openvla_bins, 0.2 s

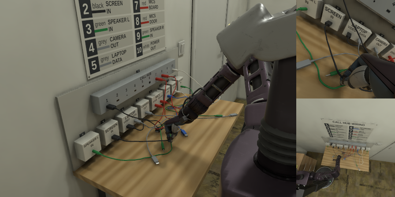R 90 170 914, -9 96 26, -73 -23 64, 0, tips 10 36 105, 15 41 105, 5 37 53, -8 34 48, -18 34 43. Base. Camera 1422, -5 -92 -40

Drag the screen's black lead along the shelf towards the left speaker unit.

132 129 116 124 107 123 0 128 128 128 128 128 128 128 128 128 128 128 128 128 128 128 128 128 128
